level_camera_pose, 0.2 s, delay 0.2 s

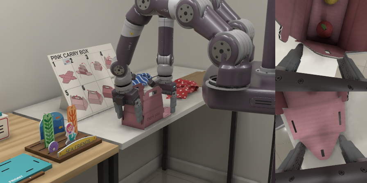R 120 545 1655, 0 100 0, -83 0 56, 80. L -28 509 1438, 16 96 24, 85 -1 -53, 80. Base. Camera 561, 0 27 96, 100 0 0
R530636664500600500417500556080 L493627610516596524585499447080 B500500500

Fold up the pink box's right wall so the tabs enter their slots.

R529629662495600493417500556074 L493629609515596523584500446080
